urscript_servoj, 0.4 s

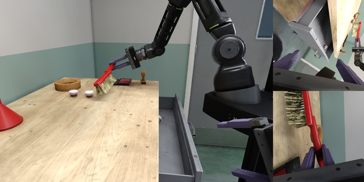R joints 57 6 -31 126 -64 -54 -68, 273 -704 1026, 74 -56 -37, 36 -12 92, 21. L joints -20 40 -27 126 62 65 -65, 339 -18 925, -27 -83 -48, -5 -49 87, 110. Torso joints 589. Camera 765 131 1202, -59 -74 -32, -79 62 1
servoj([0.9951, 0.1109, -0.5452, 2.1917, -1.1095, -0.9496, -1.1862]) # right
rq_move(205) # right
servoj([-0.3535, 0.6940, -0.4739, 2.1954, 1.0810, 1.1403, -1.1360]) # left
rq_move(0) # left
set_torso([0.589])

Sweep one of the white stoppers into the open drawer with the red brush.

servoj([0.8500, 0.1774, -0.4600, 2.1815, -0.4358, -0.8550, -1.5282]) # right
rq_move(255) # right
servoj([-0.3530, 0.6947, -0.4739, 2.1948, 1.0804, 1.1413, -1.1361]) # left
